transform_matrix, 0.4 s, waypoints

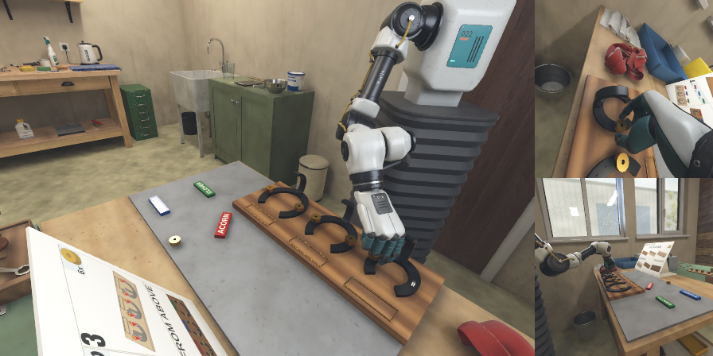R 526 -304 55, 0 0 -100, 93 36 0, 16, tips 11 25 124, 18 66 126, 6 45 69, -10 42 62, -22 41 56. Base. Camera 928 -525 447, -87 -4 -50, -7 100 5
matrix: -0.356 0.934 -0.004 0.526 0.934 0.356 0.000 -0.304 0.002 -0.004 -1.000 0.055; gripper: 0.016; thumb: 0.011 0.025 0.124; index: 0.018 0.066 0.126; middle: 0.006 0.045 0.069; ring: -0.010 0.042 0.062; little: -0.022 0.041 0.056
base: 0.000 0.000 0.000

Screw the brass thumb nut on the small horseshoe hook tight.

gripper: 0.000; thumb: 0.003 0.037 0.124; index: 0.028 0.054 0.125; little: -0.021 0.041 0.055
